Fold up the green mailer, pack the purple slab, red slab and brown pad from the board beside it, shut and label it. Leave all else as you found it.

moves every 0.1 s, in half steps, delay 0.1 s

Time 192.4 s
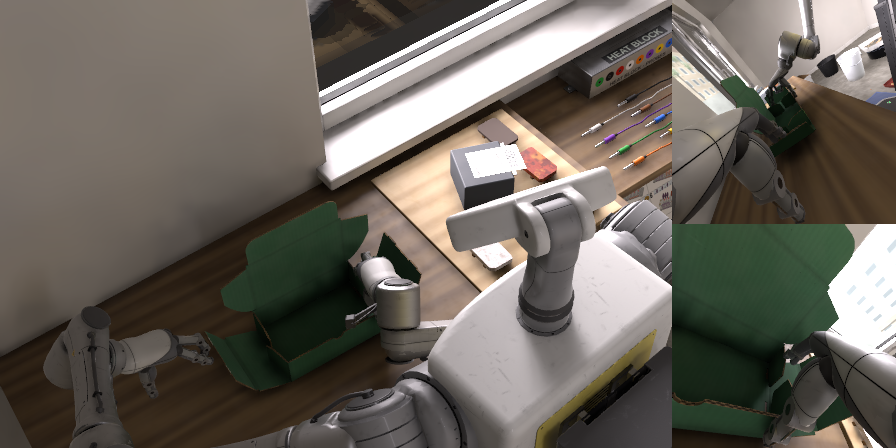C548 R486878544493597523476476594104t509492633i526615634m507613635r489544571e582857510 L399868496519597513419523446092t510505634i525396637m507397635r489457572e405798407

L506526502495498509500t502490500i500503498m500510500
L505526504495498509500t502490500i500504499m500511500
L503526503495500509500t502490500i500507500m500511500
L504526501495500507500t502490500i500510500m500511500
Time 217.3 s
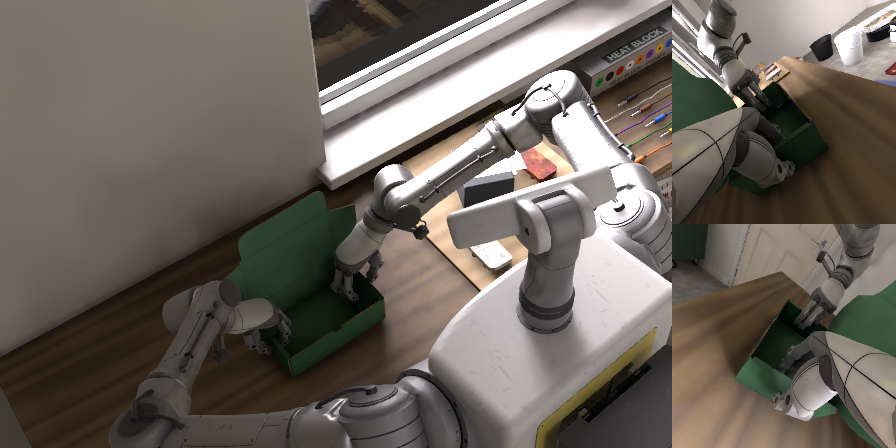C548 R482882553500600500417500445023t516534633i526572635m507573635r489544567e576786573 L437884521508600503417509444006t517457633i524435634m507435634r489453560e410804427

Rt499501500 Lt501490497
Rt500502500 Lt501490497i500503499m500502499
Rt500505499i499497500m500497500 Lt501490497i500504499
Rt500507499i499496500 L503500499t501490497
R503500499t500508498i499495499m500495499r500501499 Lt501490496
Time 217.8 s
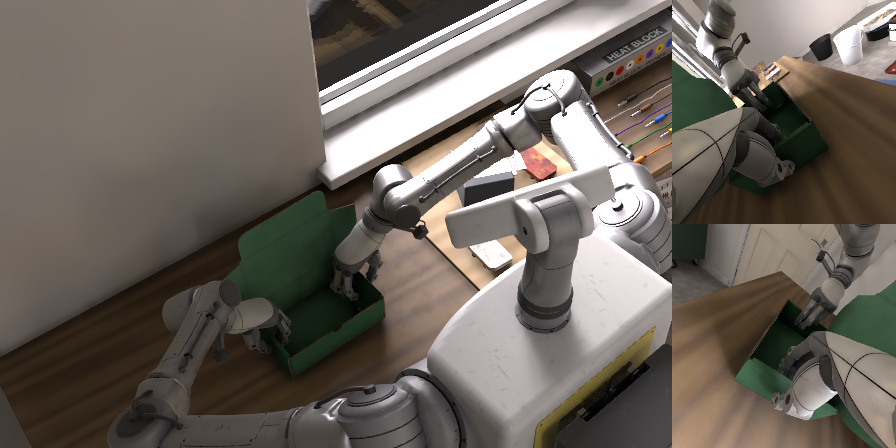C548 R481882553500600500417500445022t516533633i525571635m507572635r489544567e576786573 L437884522508600504417509445006t517456634i525434634m507434634r489453560e410804427

R504500499t501509498i499494499m500494499 Lt501490496
R508500501498502506500t501511497i499493498m499494498 Lt501490496
R512502502491502514500t501512497i499492498m499493498r500500499 Lt501490496
R513504505486500521500t501512496i499491498m499492497 Lt501490497
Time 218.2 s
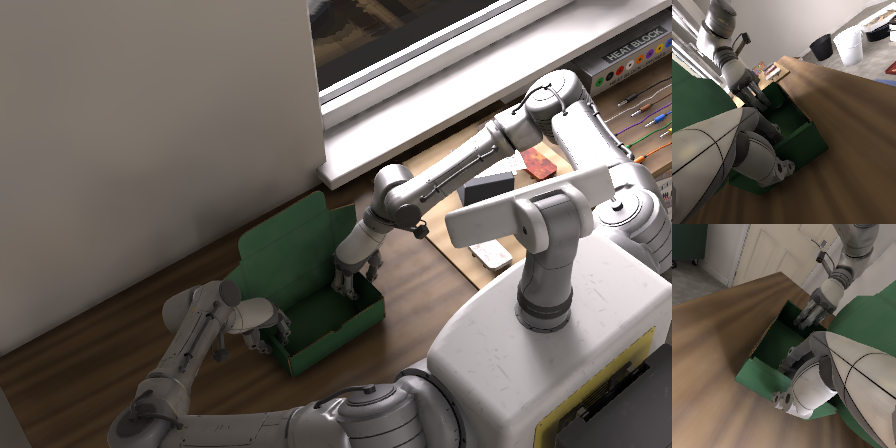C548 R482882553498600498416497445019t516535633i525570635m507571635r489545566e579788573 L437884522508600504417509445005t517456633i525434635m507434634r489453560e410804427

R513504505485500524500t500512496i499490498m500491497r500500499 Lt501490497
R511504504486500521500t500512496i499489497m500490496r500500499 Lt501490497
R508504503492500512500t500512496i499488496m500489496r500500499 Lt501490496
Rt500512496r500500499 Lt501490496i500505499m500503499
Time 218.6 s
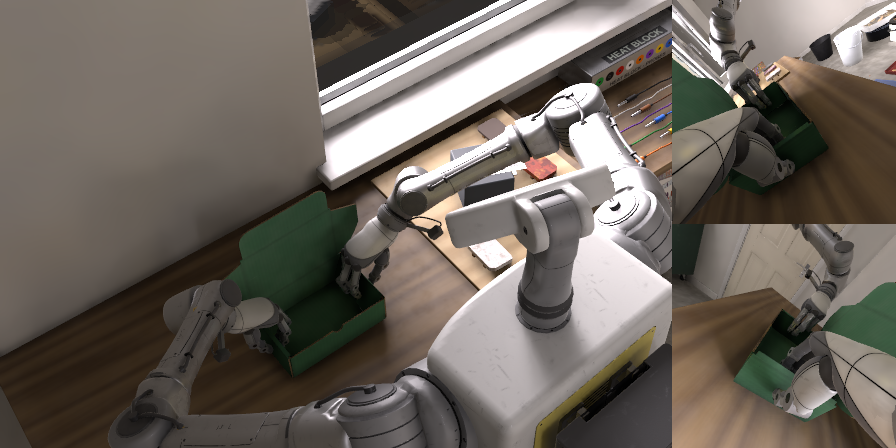C548 R483883554483598489418480446017t517538632i526570636m507571635r489545565e587795571 L438884522508600503417509445005t518456634i525434635m507434634r489453560e410804427

Rt500513496i498488496m499489496r500500499 Lt501490497
Rt500515495i498488496r500500499 Lt501490497
Rt500516495i498487496m499488495r500500499
Rt500516494r500500499
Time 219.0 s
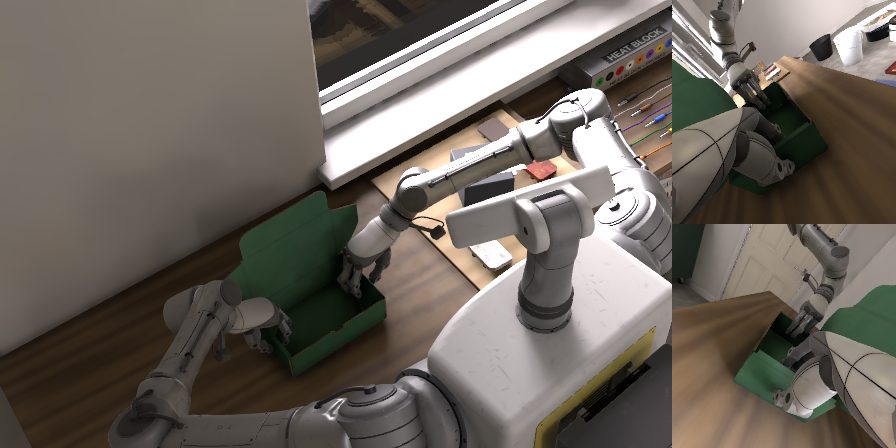C548 R483883554482598489418479446015t517538632i525569635m507570635r489545564e587796570 L438884522508600504417509445005t518456634i525434635m507434634r489453560e410804427

Rt500517494i498486496m500487495r500500499
Rt500518493i498485495m500487494r500500498
Rt500519493m499486494
Rt500520493i498485495
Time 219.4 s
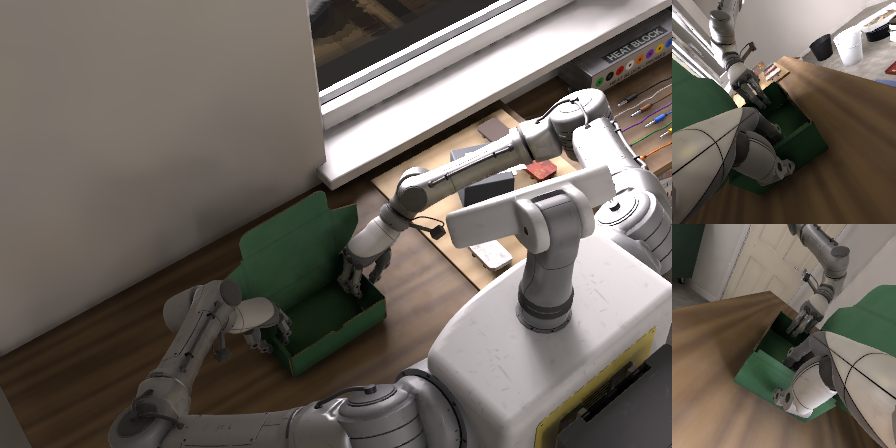C548 R483883554483598489418479446014t517539632i525569636m507570635r489546563e587796570 L438884522508600503417509445005t518456634i525434635m507434634r489453560e410804427

Rt500520492i498484495m499486494
Rt500521491i498484494m500485493r500500499
Rt500522491i498483494
Rt500523491m499484493
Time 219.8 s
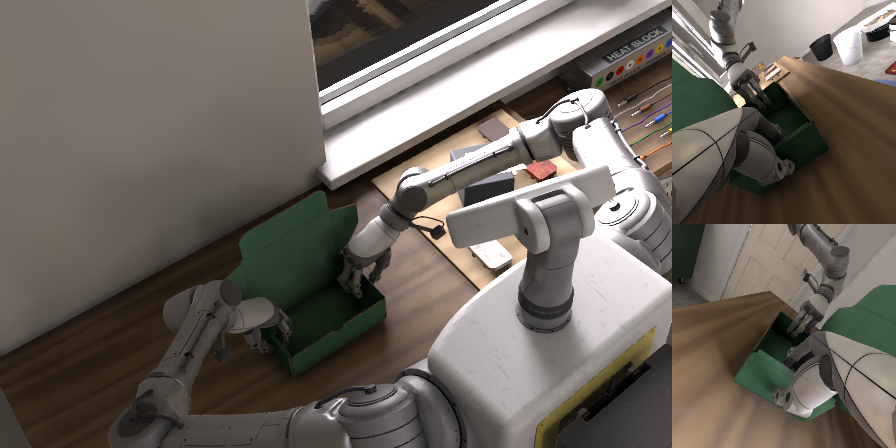C548 R483883554483598489418479446014t517539632i526569635m507570635r489546562e587796570 L438884522508600503417509445005t518456634i525434635m507434634r489453560e410804427

Rt500523491r500500499
Rt500523490
Rt500523490
Rt500523490r500500499
Rt500523491
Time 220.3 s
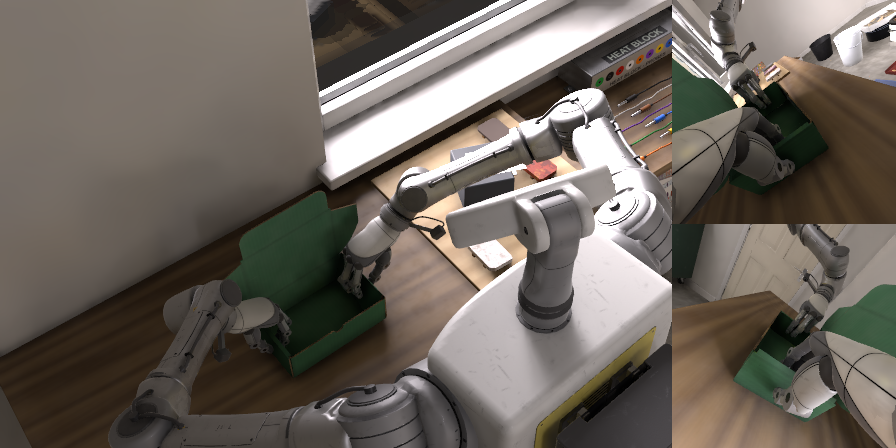C548 R483883554483598489418479446013t517539632i526568635m507569635r489547561e587796570 L438884522508600504417509445005t518456634i525434635m507434634r489453560e410804427

R503502499t500522491 Lt502489496i499506498
Rt500522491
Rt500522490i497483493
Rt500522490
R503504499500500500500t500522491
R503506499503500497500t500522491
R503512499504502495500t500522491
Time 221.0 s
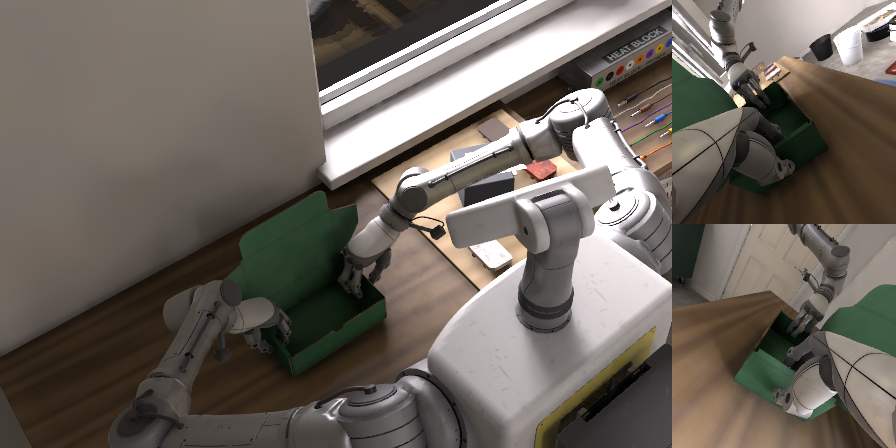C548 R483883554483598490418480446013t517540632i526568635m507569635r489547560e586795571 L438884522508600504417509445005t518456634i525434635m507434634r489453560e410804427

R501516498505502493500t500522491
R501520498503500491500t500522491i497484494
R501522498503500491500t502524490i497486495m499487494e472496501
R503526499503500491500t502524490
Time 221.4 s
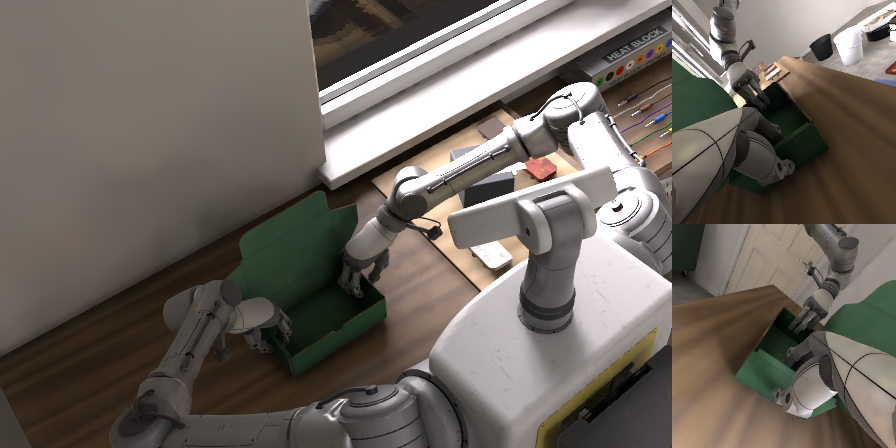C548 R483883554488599494417487445010t517540631i526566634m507567634r489547559e583791572 L438884522508600503417509445005t518456634i525434635m507434634r489453560e410804428

R501530496503502491500t502524490
R501532496501502490500t502523490
R501534496501502492500t502523490
R503536497498500493500t502523490
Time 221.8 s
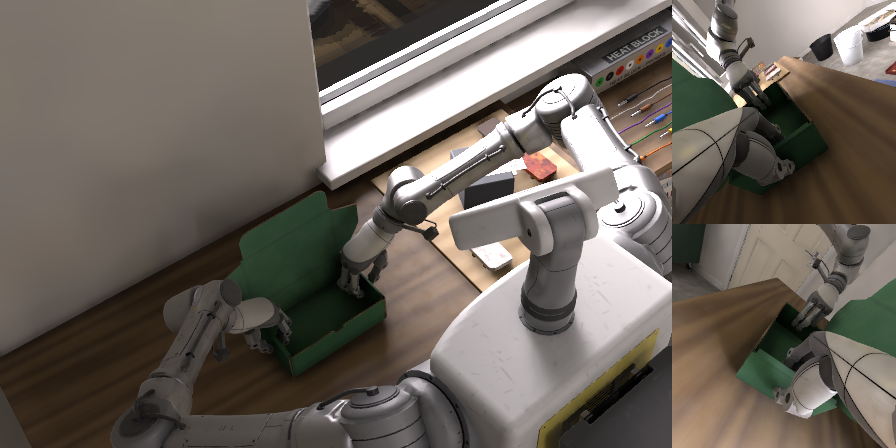C548 R483884554493600498417493445007t517541631i525564634m507565634r489547558e579788573 L438884522508600504417509445005t518456634i525434635m507434634r489453560e411804428

R503538497498500493500t502523490
R503538497498502493500t502523490
R503538497t502523491
Rt502523490
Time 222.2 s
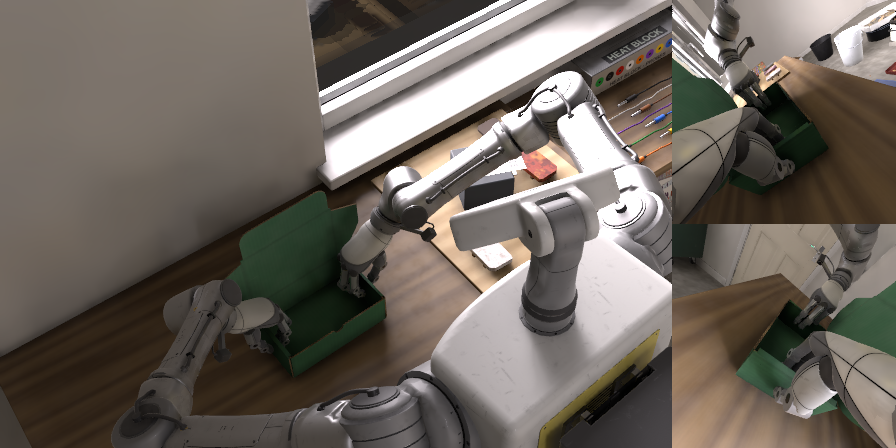C548 R483884554495600501417497444004t517540631i524560633m507561632r489547558e578787573 L438884522508600504417509444005t518456634i525434635m507434634r489453560e411804428

Rt502523490
Rt502523490
Rt502523490
Rt502523490
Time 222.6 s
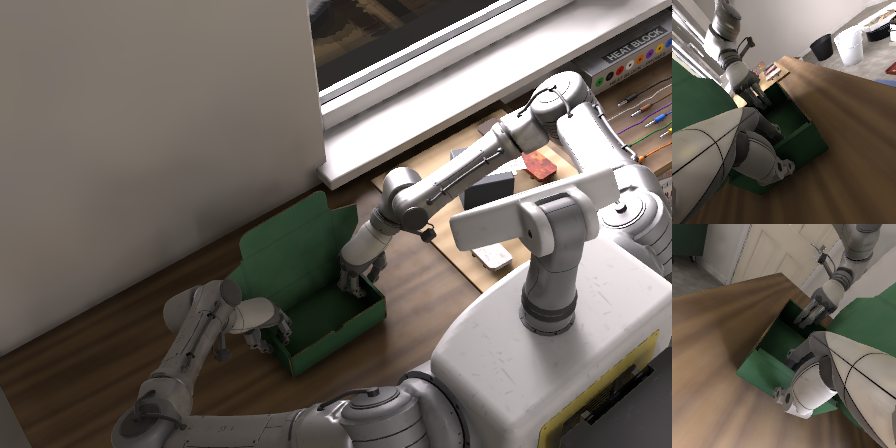C548 R483884554495600502417497444004t517540631i524560633m507561632r489547558e578787573 L438884522508600504417509445005t518456634i525434635m507434634r489453560e411804428

Rt502523490
Rt501520492i499495498m499496498
Rt501515495i499497499m500498499
Rt500512497i500499500m500500499
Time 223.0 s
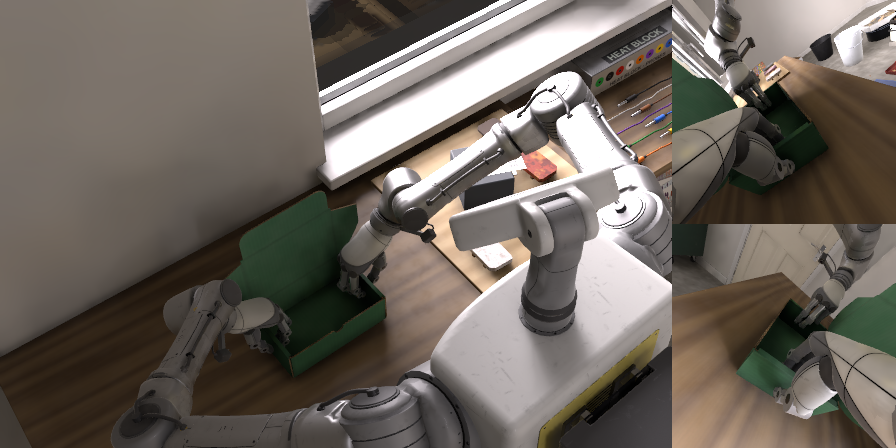C548 R483885554495600502417497444005t517540631i524560633m506561632r489547558e578787573 L438884522508600504417509445005t518456634i525434635m507434634r489453560e411804428

R503534497t500510497i500500501m500501500
Rt500509497i500501500m500502500
Rt500509497m500502501
R505532498t500508498i500501500m500502501
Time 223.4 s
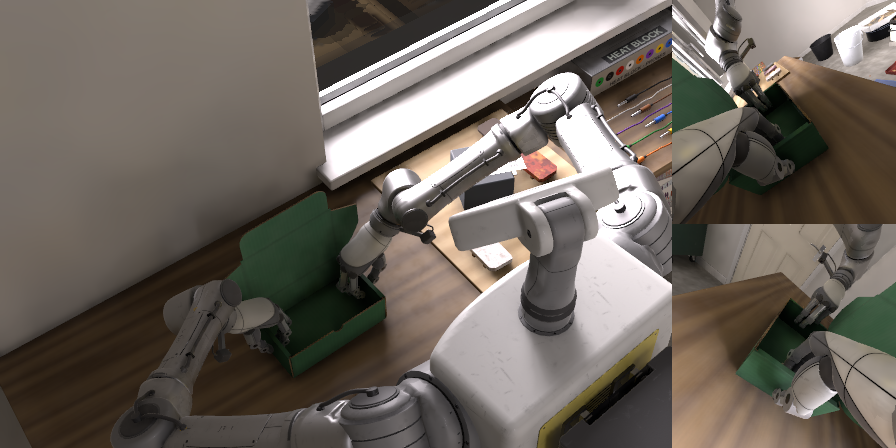C548 R483885554494600502417496444008t517538632i524561633m506563632r489546558e578788572 L438884522508600504417509445005t518456634i525434635m507434634r489453560e411804428

R507534498t500508498i500501501
R507534498t500508498i500501501
R500500500500500500500t500508498 L499500502500500500500
Rt500509498
Rt500509497i500498499m500498500 L500500500
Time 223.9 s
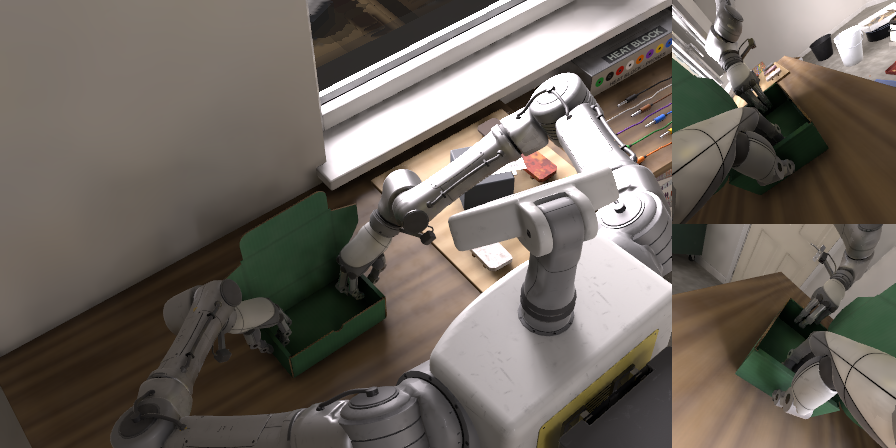C548 R483885555494600504417497444008t517538632i524562634m506564633r489546559e578787573 L437884522508600504417509445005t517456634i525435635m507435634r489453560e410804427

Rt500509497
Rt500509498i500498500
R501502496496500501500t500507498i500500501m500501500 L503500497501498498500t502493498i499504499m500501500
R503498499490500503500t498494501i501512503m500512503r500498503 L503498497503494497500t500499500i500501500m500501500
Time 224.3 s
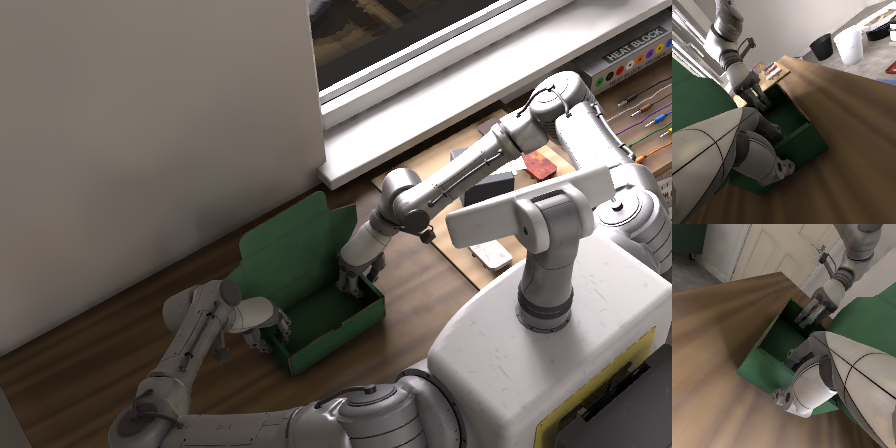C548 R482885555494600502417496444007t517539633i524561634m506562633r489547559e579787573 L437884522508600504417509444005t517456634i525435635m507435634r489453560e410804427

R504494499485500505500t496476501i501522502m500523503r500499506 L504498499506492496500t500501500i500499500m500499500
R506492500483500507500t495468501i501527501m500527502r500497510 L503496499506490496500
R506492500485500505500i500524499m500523500r500498509e510520495 L503496499506492496500i500499500m500499500
Ri500515499r500499507 Lt500500499i500498500m500499500
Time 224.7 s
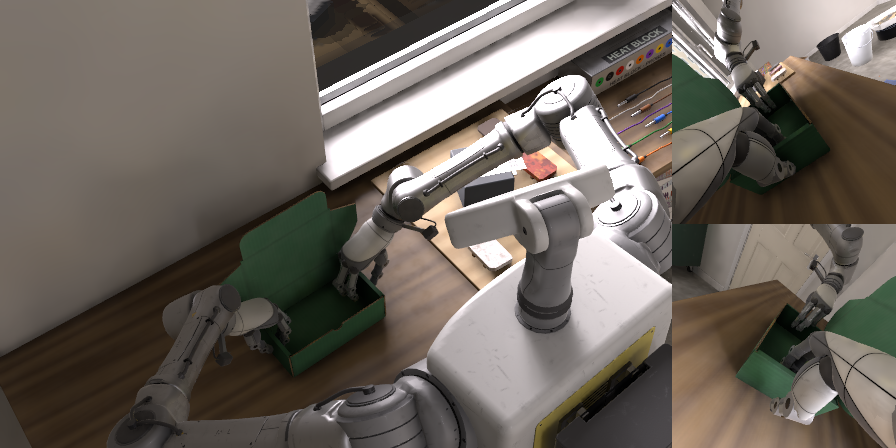C548 R483884555490599493418488445058t512513634i526586636m506588636r489544567e582790572 L438883522511599507421513440009t517459634i525433635m507433634r489453560e410805423

Rr500500505 Lt500503499i500496500m500496500
R499500497500500500500r500500504 L501498498500498500500t498512499i500492500m500491500r500502504
R501488498 L503486499t497517500i500489501m500488501r500501505
R501454498 L501454498t497516501i500488501m500487501r500501506
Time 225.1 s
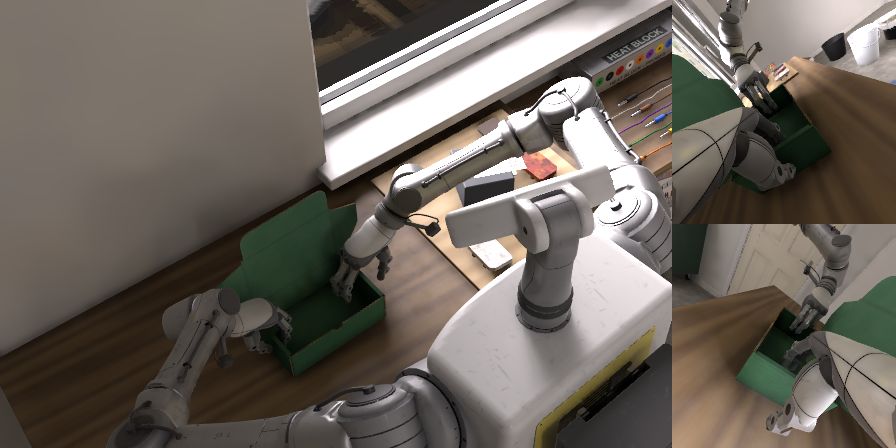C548 R483883555489599491418486445075t511505634i525597635m507597635r489543573e582790572 L438883522511599509422514439022t516466633i525427635m507427634r489455562e410805423

R504422501499500504500r500500499 L499422496503500497500t498513500i500488500m500488500r500501506
R517406506492500510500r500500498 L492408487513498492500t498510500i500489500m500489500r500501505
R536416519491500514500r500500497e563480503 L485416476524496492500i500494500m500494500r500501504e483476441
R561446536495500507500e568484499 L473438463530492498500m500499500e486480421
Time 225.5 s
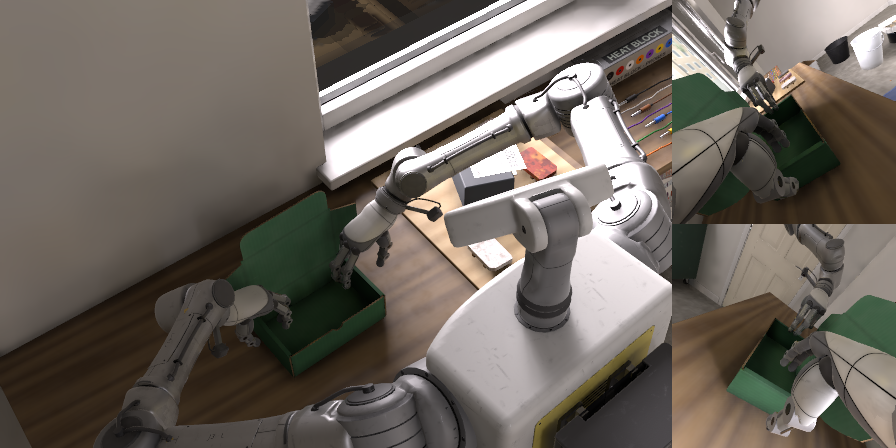C548 R485867556485598488418481446075t511505634i525597635m507597635r489543573e592782574 L437867521514598515423521439054t513482634i525412636m507411635r489456569e405798414

R579474551498500499500r500500499e567484496 L465460454532488507500i500501500
R590490557502500494500 L462472451530486511500i500502500m500503500
R592494558503500492500 L462476451532486511500
R594496552503500492500 L463480449531486513500
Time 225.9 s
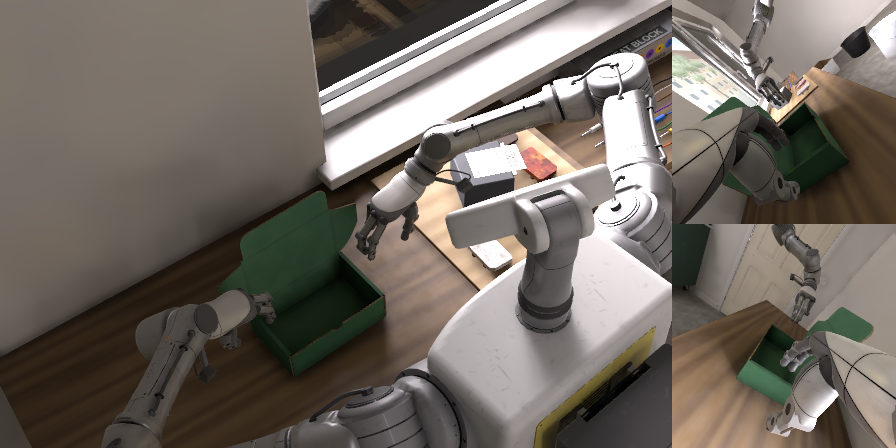C548 R501862567484598489418481446075t511505634i525597635m506597635r489543571e607778573 L429858513507593537427530438055t513485634i525413636m507413635r489456571e404795394

R597496545505500493500 L461480448531486513500
R601496540505500493500e560472485 L463478449531486513500
R604496535505502491500e554470485 L467482456528488512500
R603496532505502491500e553472483 L481492476
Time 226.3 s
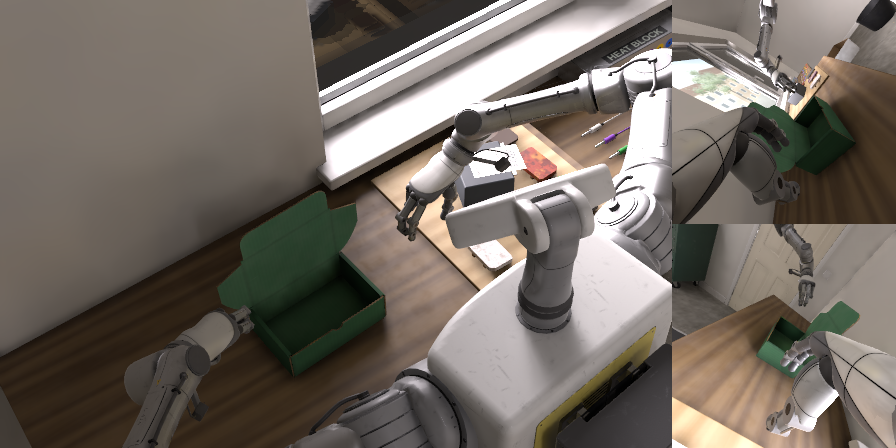C548 R522861577489599491417486445075t511505634i525597635m506597635r489543571e621773569 L421853503494582557430537439055t513485634i525413636m507414635r489456571e408793376

R601496531503500492500e552478480 L494500492506498502500
R601496533503500492500e550474479
R603496532503500492500e548472479
R604494530505500493500
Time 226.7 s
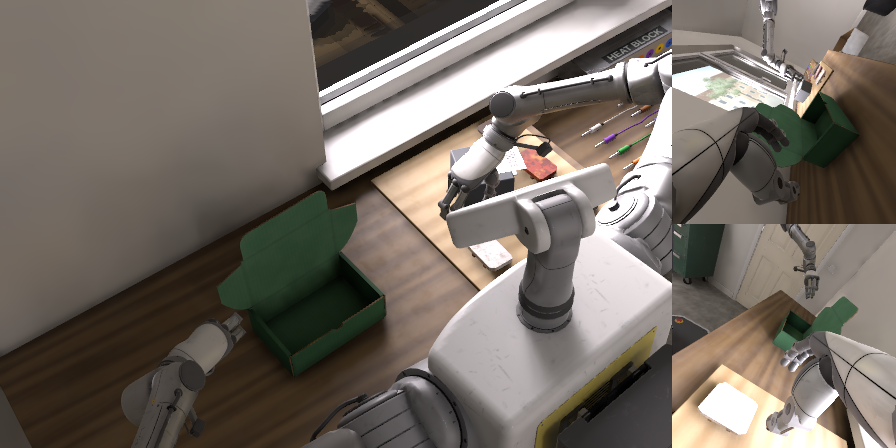C548 R544860584494600494416492446075t511505634i525597635m506597635r489543571e632767564 L419853502492579560431539440055t513485634i525413636m507414635r489456571e409794374

R604494530505500493500
R603498528505500491500 L501498498
R592514528
R567548519502500494500
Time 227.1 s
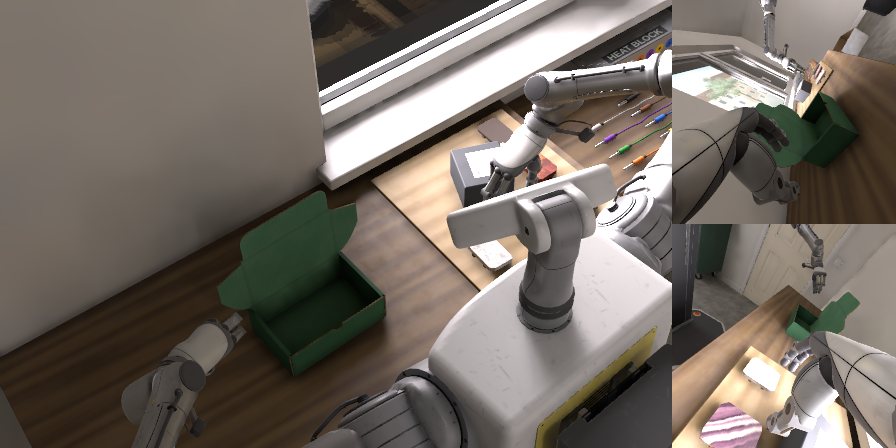C548 R566860590498600498416498446075t511505634i525597635m506597635r489543571e640763559 L419853502492579560431539440055t513485634i525413636m507414635r489456571e409794374

R540564512e491528507
R516540503e492520506
R502510501e494506504
hold
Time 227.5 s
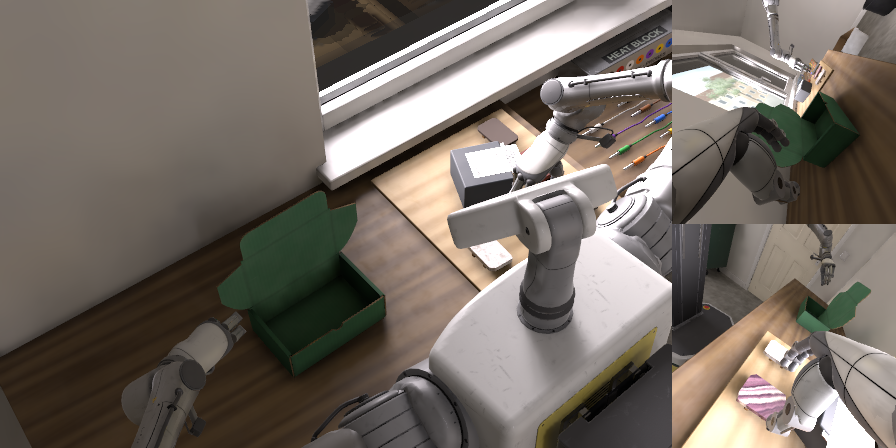C548 R573869593500600498416499446075t511505634i525597635m506597635r489543571e640767560 L419853502492579560431539439055t513485634i525413636m507414635r489456571e409794374

hold
hold
hold
hold
R499498496
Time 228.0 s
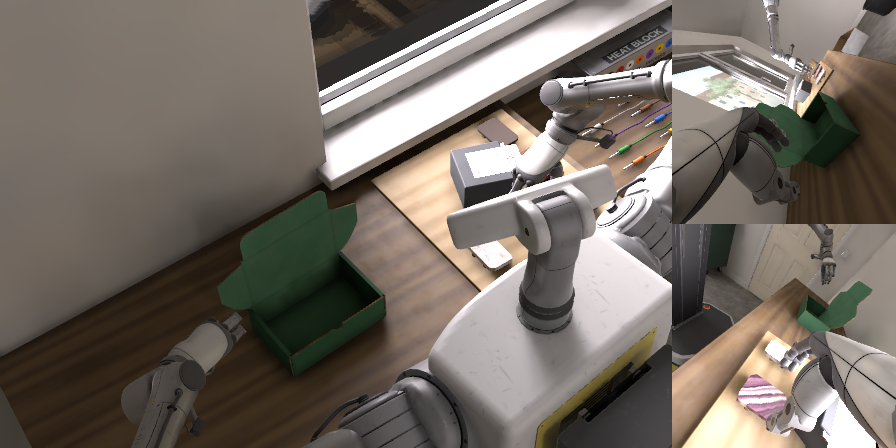C548 R573869593500600498416499446075t511505634i525597635m506597635r489543571e639767560 L419853502492579560431539440055t513485634i525413636m507414635r489456571e409794374

R499496496 L501500496
hold
hold
hold
R499516497502500501500
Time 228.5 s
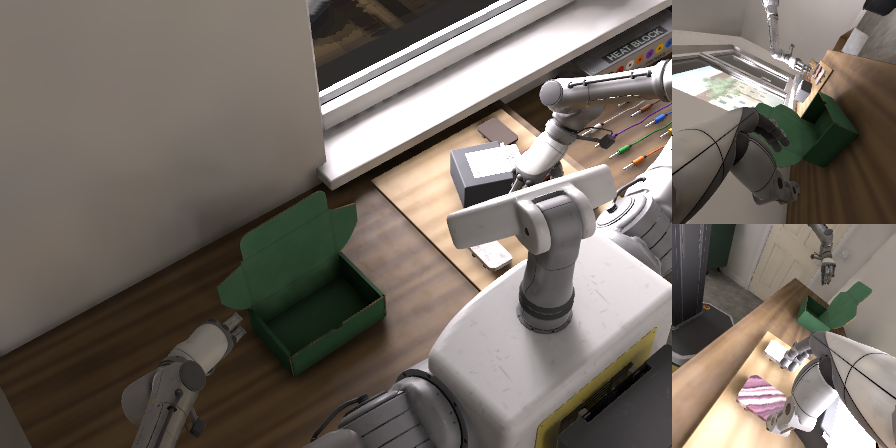C548 R573869593500600498416499446075t511505634i525597635m506597635r489543571e640766560 L419853501492579560431539440055t513485634i525413636m507414635r489456571e409794374

R499534497
R499542496503500499500
R499540497
R499542497502500501500
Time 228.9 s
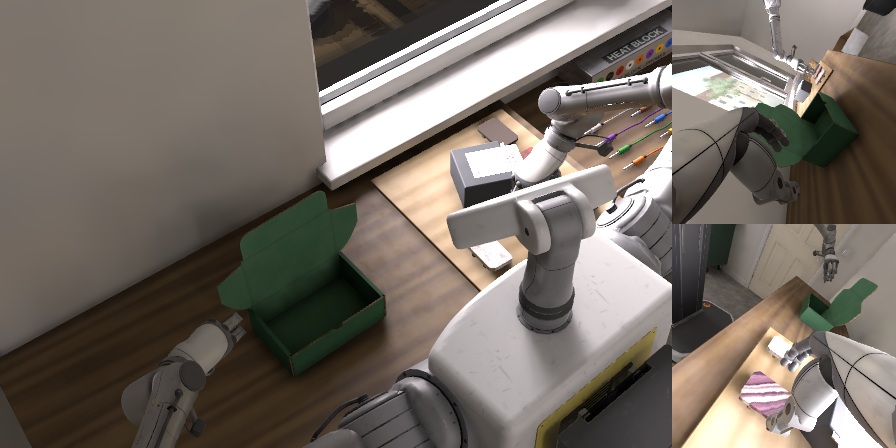C548 R573876593501600500416500446075t511505634i525597635m506597635r489543571e638772561 L419853502492579560431539440055t513485634i525413636m507414635r489456571e409794374

R501540498
R501534498
R501526498
R501514496
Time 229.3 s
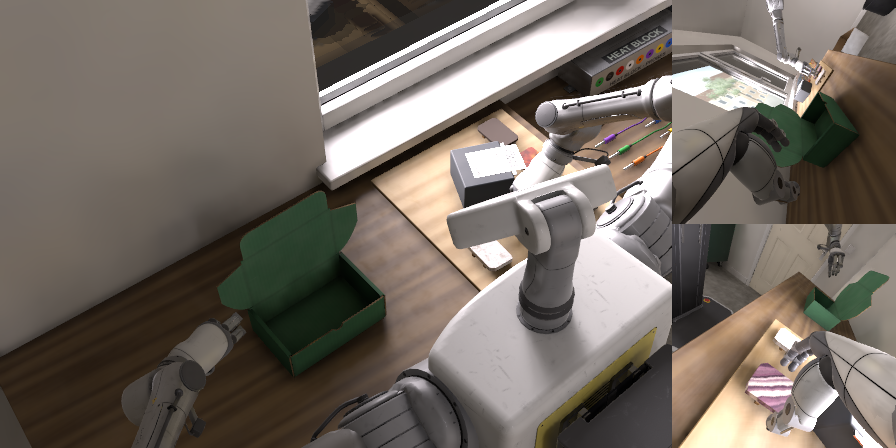C548 R572884592500600500416500446075t511505634i525597635m506597635r489543571e636777561 L419853502492579560431539440055t513485634i525413636m507414635r489456571e409794374

hold
R501498498
hold
Rt500501500i500498500m500498500
Rt501505500i500494500m500495500
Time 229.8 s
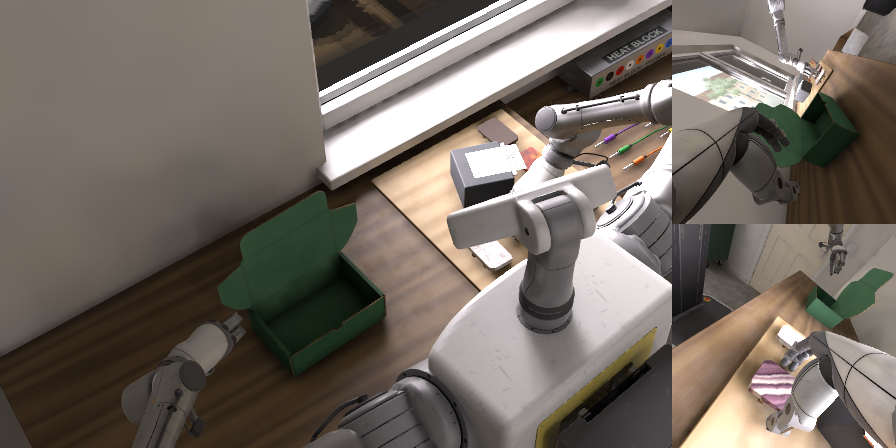C548 R572886592500600500416500446075t511505634i525597635m506597635r489543571e636778561 L419853501492579560431539440055t513485634i525413636m507414635r489456571e409794374

Rt501508500i500491500m500492500
Rt502510500i500489500m500490500
Rt502511500i500489500m500489500
Rt502510500i500494500m500489500
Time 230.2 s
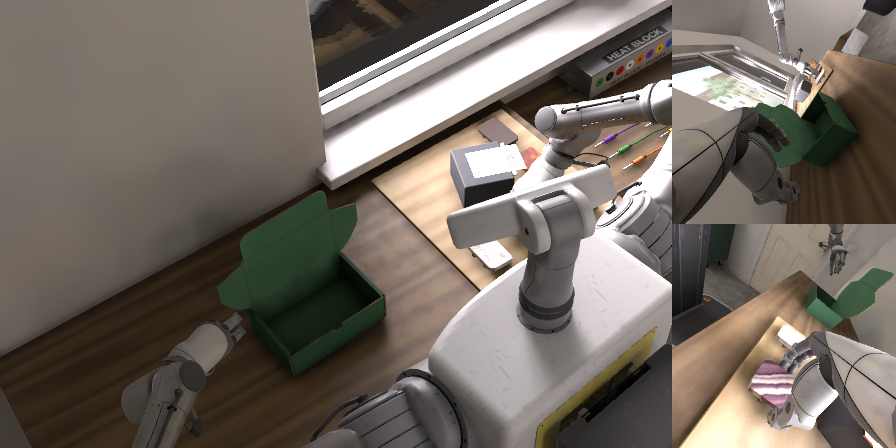C548 R572886592500600500416500446056t513514634i525586635m506587635r489543571e636778561 L419853502492579560431539440055t513485634i525413636m507414635r489456571e409794374

Rt500497500i500501500m500495500
Rt500505500i500497500m500499499
Rt501512498i499494499m500496498r500500497
Rt501520497i499491499m500494498
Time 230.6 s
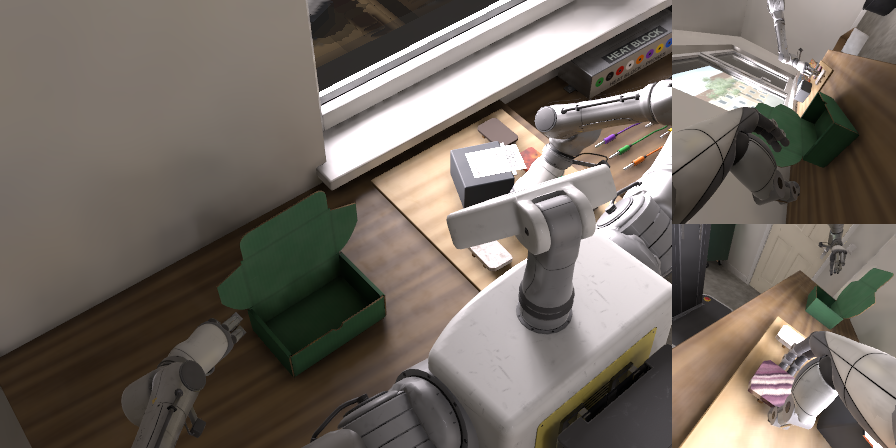C548 R572886592500600500416500446053t513515634i526584635m507583635r489543570e636778561 L419853502492579560431539440055t513485634i525413636m507414635r489456571e409794374

Rt501518497m500493498r500500497
Rt501518497i499490499m500491498r500500497
Rt501518498r500500497
Rt501518498r500500497
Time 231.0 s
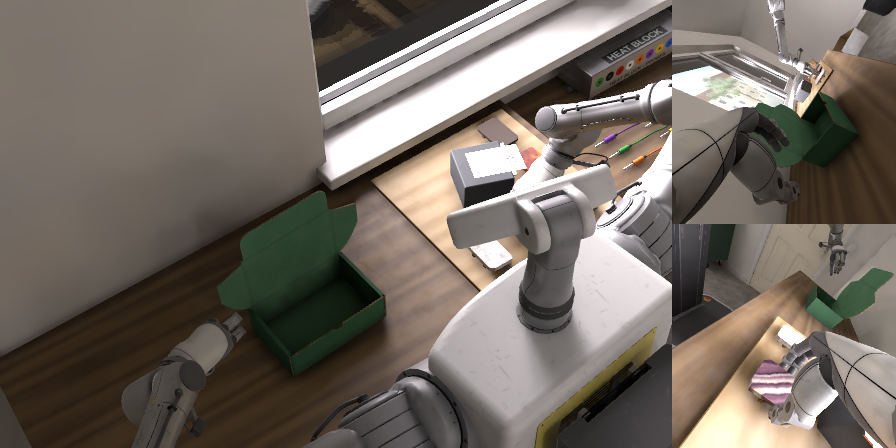C548 R572886592500600500416500446051t513516634i525584635m507583635r489543566e636778561 L419853502492579560431539440055t513485634i525413636m507414635r489456571e409794374

Rt501518497r500501497
Rt501518497r500501497
Rt501518497r500501497
R501492498t501518497
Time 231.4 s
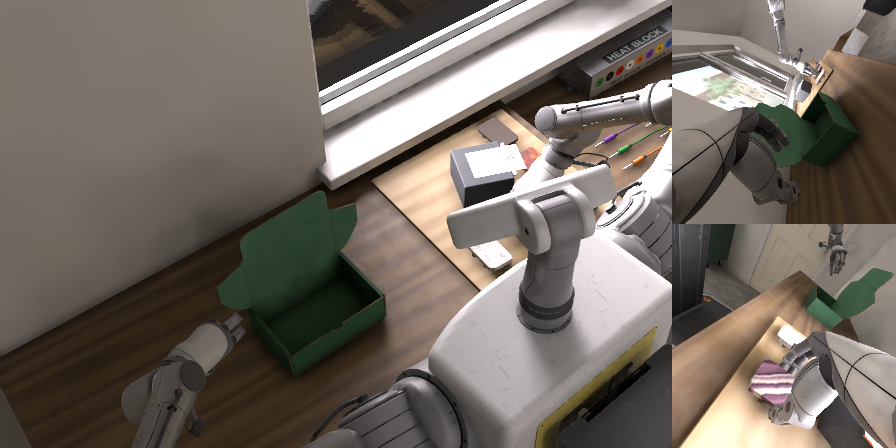C548 R572886592500600500416500446051t513516634i525583635m507583635r489544562e636778561 L419853502492579560431539440055t513485634i525413636m507414635r489456571e409794374

R501480498t501518497r500501498
R501454498t501518497
R501420498t501518497r500502499e514444496
R493398495t501518497
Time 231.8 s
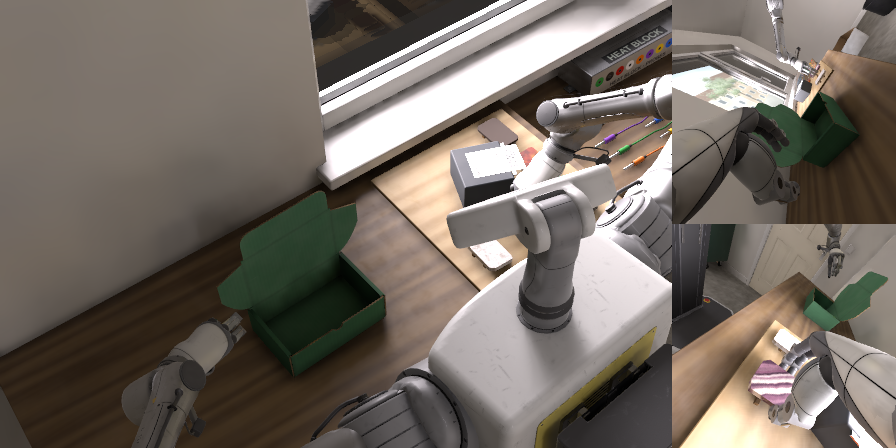C548 R573877593500600500416500446051t513516634i525583636m507583635r489546560e638771561 L419853502492579560431539440055t513485634i525413636m507414635r489456571e409794374

R481396489t501518497 L501498496
R459418477500500500500t501518497
R434452466t501518497
R413480459t501518497
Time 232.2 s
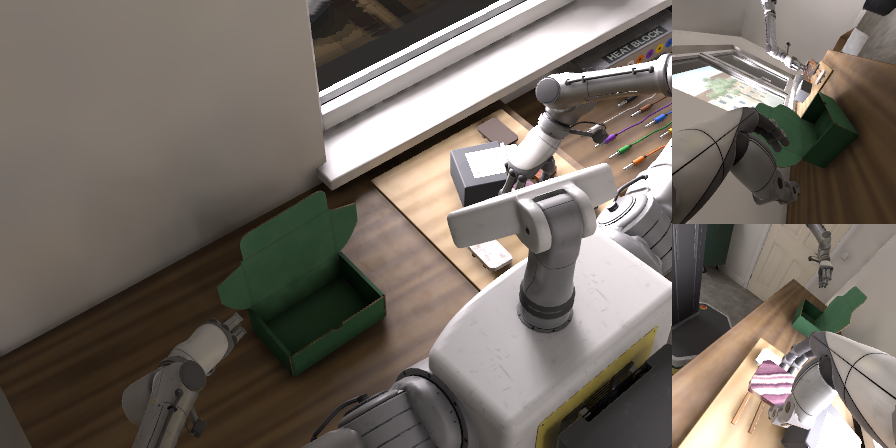C548 R564860588500600501416501446051t513516634i525583636m507583635r489547560e640762560 L419853501492579560431539440055t513485634i525413636m507414635r489456571e409794374

R403496455t501518497e459516526
R404502453t501518497e454516528
R403500451t501518497
R405500452t501518497
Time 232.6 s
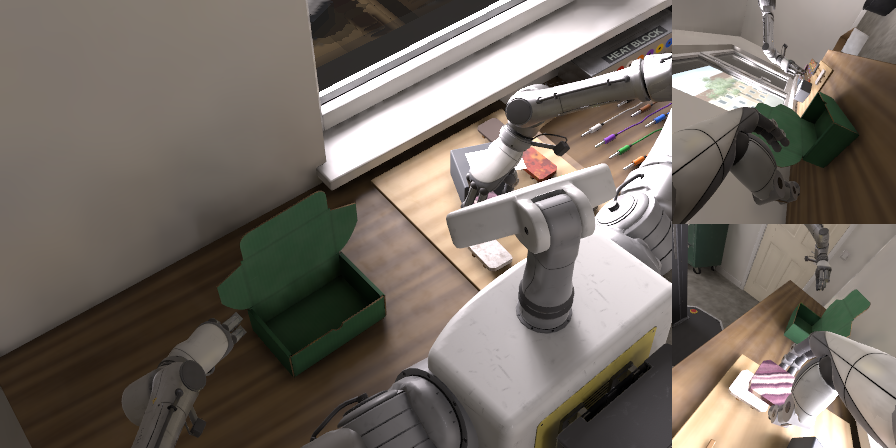C548 R544861579501600500416501446051t513516634i525583636m507583635r489547560e631765565 L419853502492579560431539440055t513485634i525413636m507414635r489456571e409794374

R405502452t501518497
R404502453t501518497e433524527
R406502454t501518497
R406500454t501518497
